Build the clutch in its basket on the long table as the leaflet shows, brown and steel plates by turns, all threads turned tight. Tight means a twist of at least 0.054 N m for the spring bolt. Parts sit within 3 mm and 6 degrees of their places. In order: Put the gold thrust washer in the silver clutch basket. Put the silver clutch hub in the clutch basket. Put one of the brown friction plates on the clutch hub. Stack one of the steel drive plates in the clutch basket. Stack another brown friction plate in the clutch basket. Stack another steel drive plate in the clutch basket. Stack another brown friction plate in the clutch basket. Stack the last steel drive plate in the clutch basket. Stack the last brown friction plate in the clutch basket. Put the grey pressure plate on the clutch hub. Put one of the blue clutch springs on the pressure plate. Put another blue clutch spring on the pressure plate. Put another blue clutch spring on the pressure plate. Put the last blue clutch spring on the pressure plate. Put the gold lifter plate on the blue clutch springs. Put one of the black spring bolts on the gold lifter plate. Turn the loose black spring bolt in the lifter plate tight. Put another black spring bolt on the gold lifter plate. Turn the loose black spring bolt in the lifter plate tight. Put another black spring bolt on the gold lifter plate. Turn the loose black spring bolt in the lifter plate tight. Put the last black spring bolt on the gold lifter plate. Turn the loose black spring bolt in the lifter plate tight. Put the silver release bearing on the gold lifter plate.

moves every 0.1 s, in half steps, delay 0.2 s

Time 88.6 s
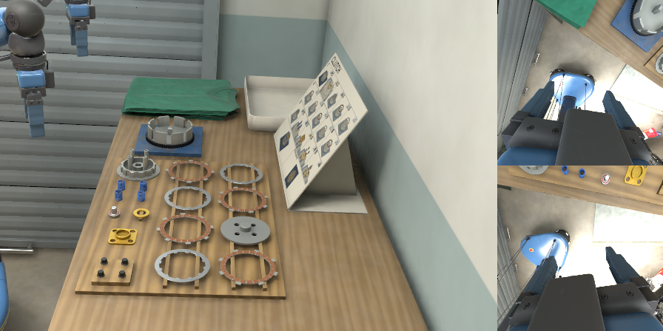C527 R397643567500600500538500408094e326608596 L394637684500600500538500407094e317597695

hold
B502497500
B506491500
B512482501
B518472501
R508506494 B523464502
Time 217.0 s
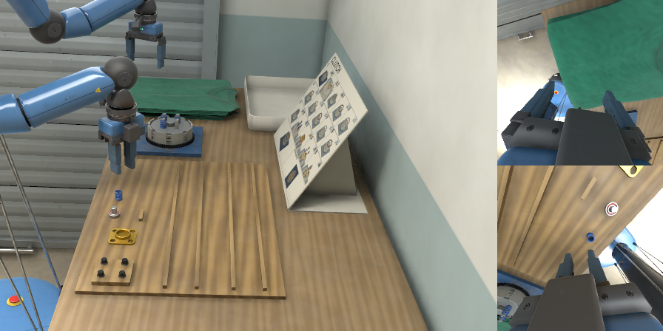C527 R440677576500600501433500426030e365632551 L433661734500600500594500465094e373621684

R500516498
hold
hold
hold
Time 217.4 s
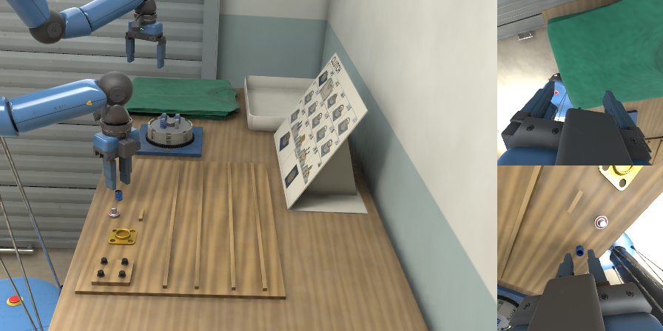C527 R440680574500600500433500426030e364632551 L433661734500600500594500465094e373621684

R500512500
R500526500
R500528500
R500522500
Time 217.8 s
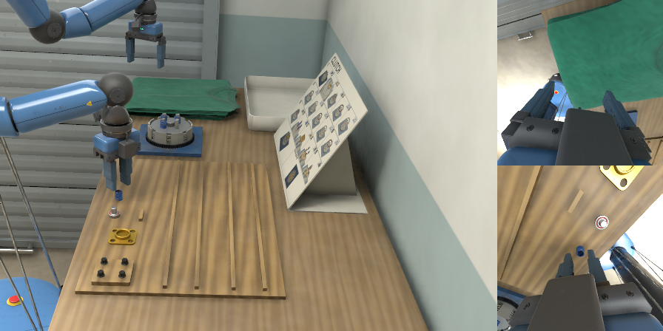C527 R440683574500600500433500426030e364632551 L433661734500600500594500465094e373621684

R500512500
hold
hold
R500498500500500500470
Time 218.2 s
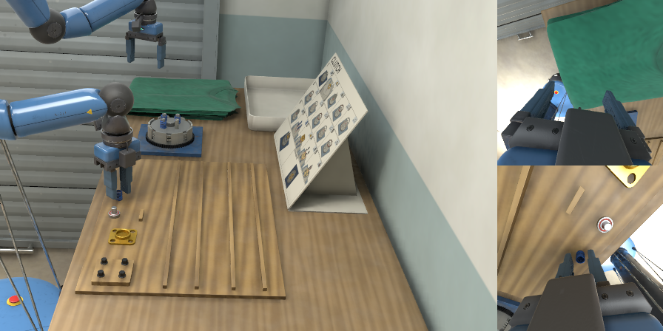C527 R440686574500600500433500426030e363632551 L433661734500600500594500465094e373621684

hold
hold
R500500500
hold
hold
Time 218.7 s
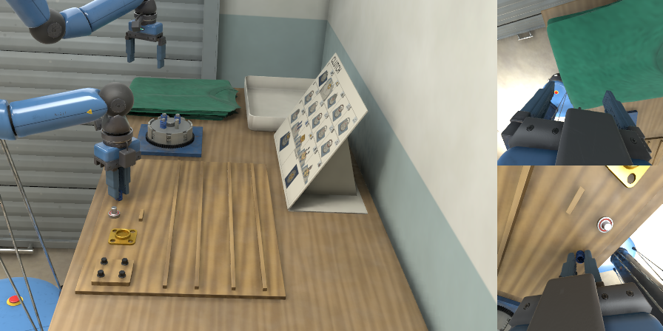C527 R440686574500600500433500426017e363632551 L433661734500600500594500465094e373621684

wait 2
R500486500
R502472506
R510464533
R519462563
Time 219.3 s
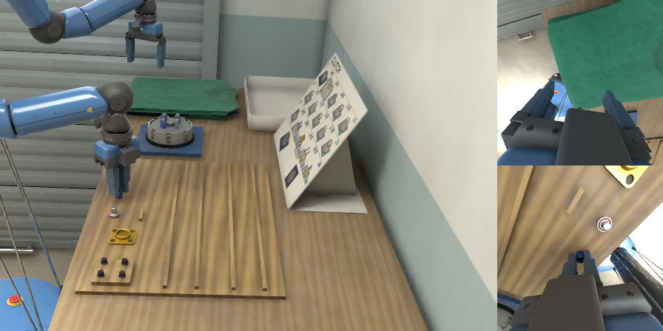C527 R440682576500600500433500426017e364632551 L433661734500600500594500465094e373621684

R526466583
R529472594
R531476596
R529478596
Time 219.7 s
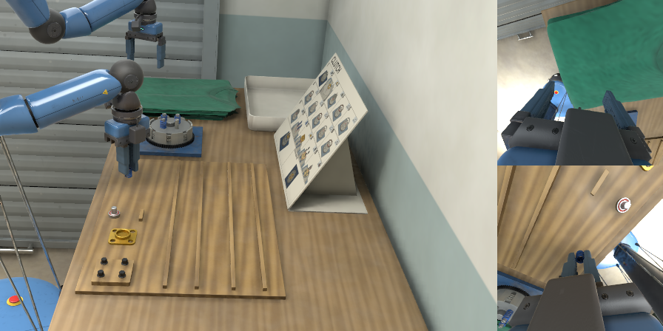C527 R445676592500600499433500426017e377633554 L433661734500600500594500465094e373621684

R529478596
R529478596
R529478596
R531476596
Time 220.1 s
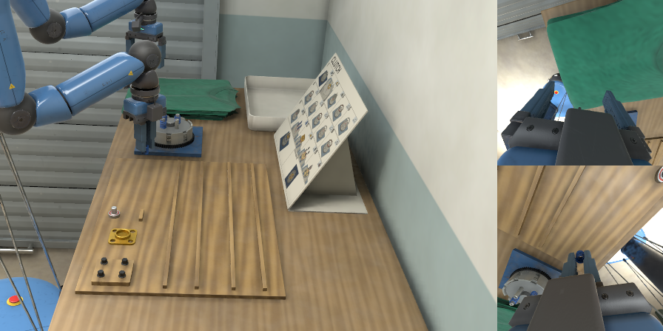C527 R452671614500600499433499426017e392632565 L433661734500600500594500465094e373621684

R531476596
R529478596
R529478596
R529480594
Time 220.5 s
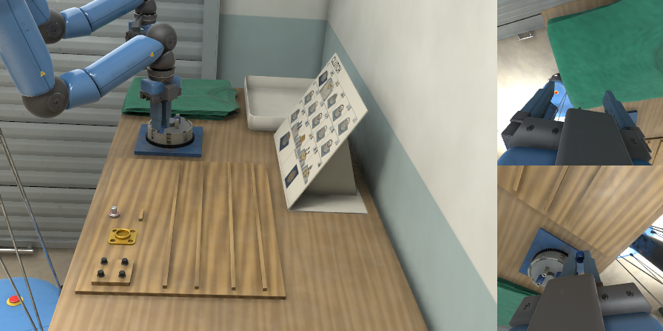C527 R459666635500600499433499426017e404627580 L433661734500600500594500465094e373621684

R528492584
R522504571
R512512541
R503516510
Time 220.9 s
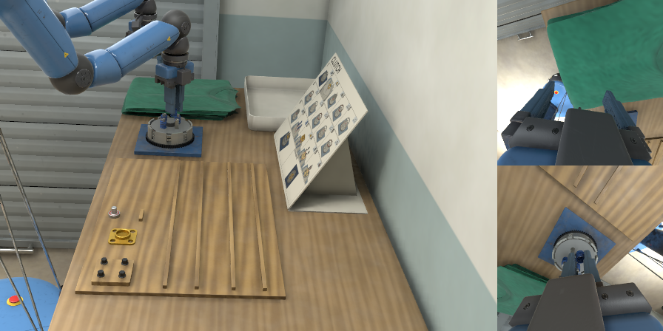C527 R465665655500600499433499426017e413618595 L433661734500600500594500465094e373621684

R500512498
hold
hold
hold
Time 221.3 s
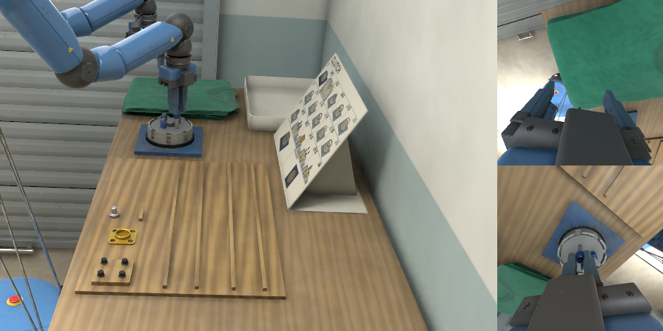C527 R465667655500600500433500426017e414618595 L433661733500600500594500465094e373621684

R500506500
R500510500
R498516498
R498522498
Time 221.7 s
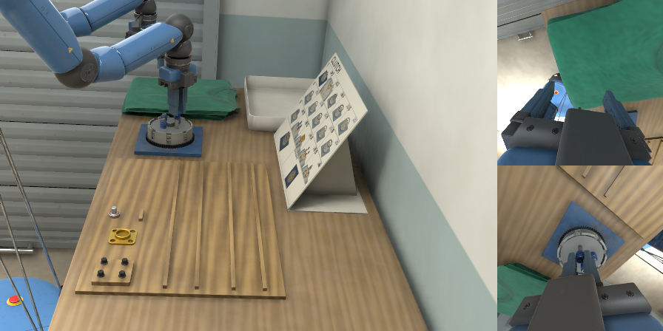C527 R465668656500600500433500426017e414618595 L433661734500600500594500465094e373621684

R500524500
R500522500
R500518500
R500514500
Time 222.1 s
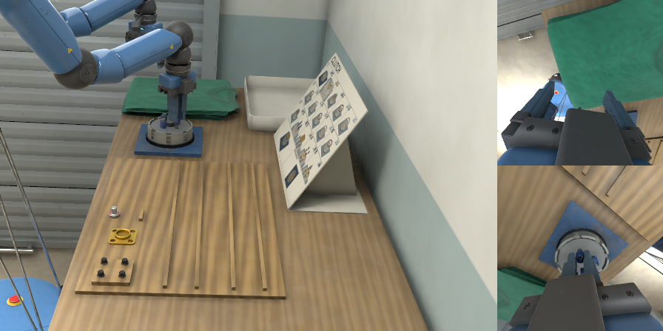C527 R465674655500600500433500426017e413618595 L433661734500600500594500465094e373621684

hold
hold
R500500500500500500527
hold
hold
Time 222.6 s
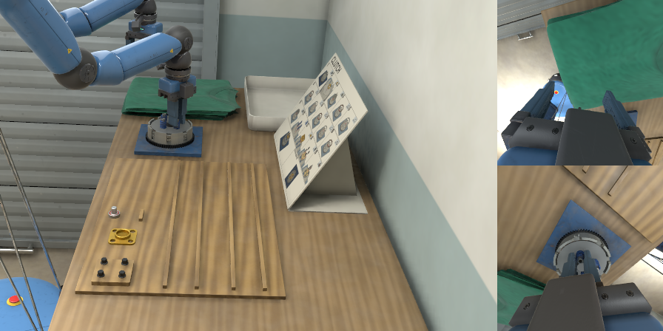C527 R465675655500600500433500426017e413618595 L433661734500600500594500465094e373621684

hold
hold
hold
hold
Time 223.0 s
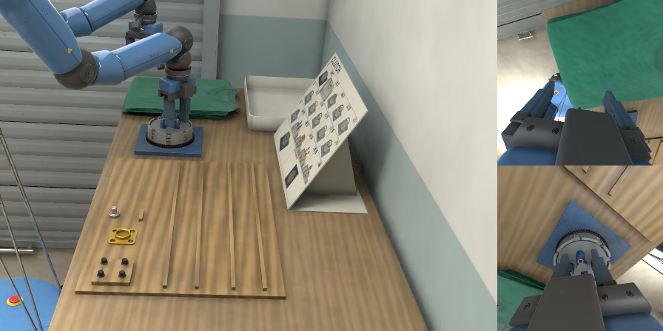C527 R465675655500600500433500426044e413618595 L433661734500600500594500465094e373621684

hold
R500482500
R498468494
R494468464500494500500
R490476427500486500500
R487488407500482500500
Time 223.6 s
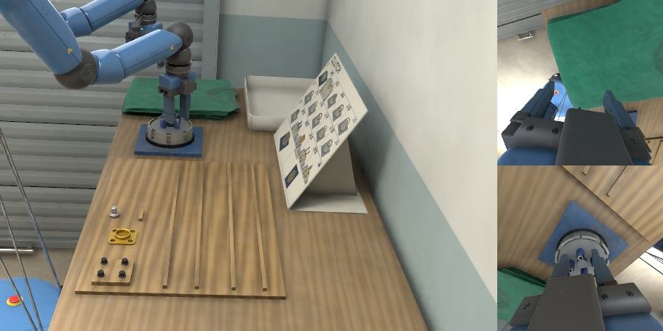C527 R465670652500600500434500425044e412620592 L433661734500600500594500465094e373621684

R485498397500480500500
R485506395500480500500
R485508397498482500500
R485508399498482500500
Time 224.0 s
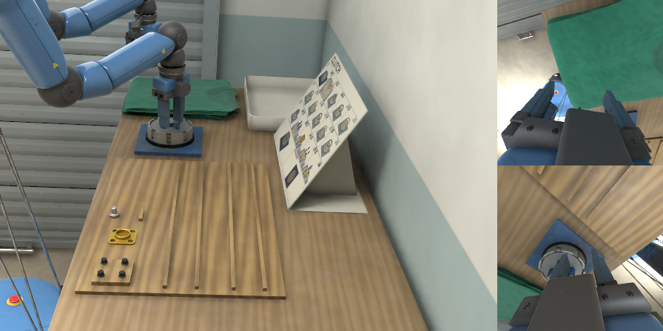C527 R462669631500600501446501416044e404628578 L433661733500600500594500465094e373621684

R485510399498480500500
R485510397498480500500
R485508397498482500500
R485508397500482500500
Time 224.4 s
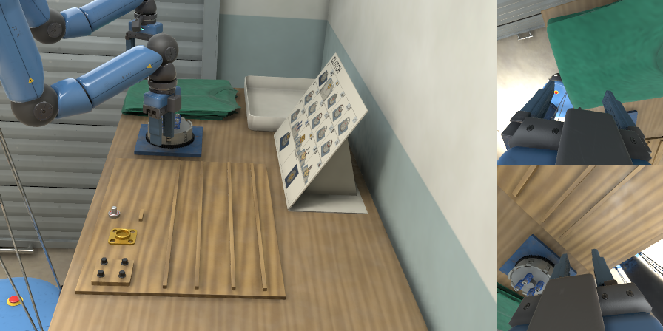C527 R459671608500600500459501409044e394632565 L433661734500600500594500465094e373621684

R487510397500482500500
R487510397498482500500
R485508399498480500500
R485508399498480500500
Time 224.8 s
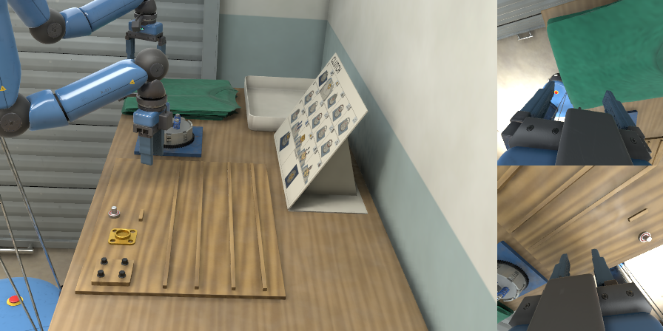C527 R455673585500600501472501404044e383633557 L433661734500600500594500465094e373621684

R487510397498482500500
R487510397498482500500
R487508397498482500500
R487510397498480500500
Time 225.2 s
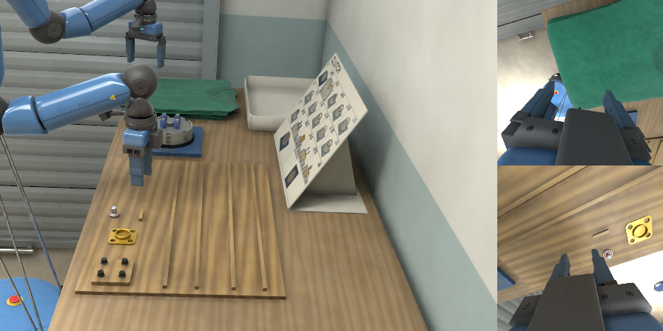C527 R453674565500600501485501401044e374633556 L433661734500600500594500465094e373621684

R487512399498480500500
R489520409498484500500
R492526427498486500500
R496530458
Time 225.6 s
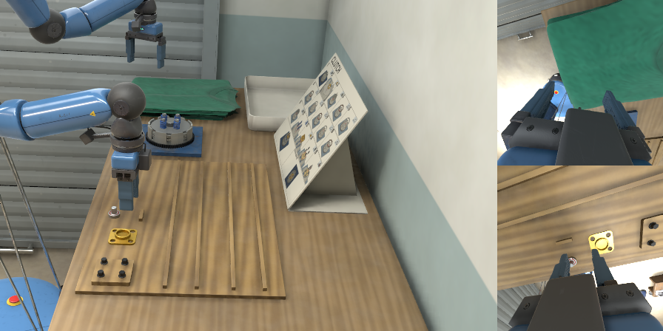C527 R449677541500600501501501400044e372633558 L433661734500600500594500465094e373621684

R501526484
R500516498
hold
R500500500
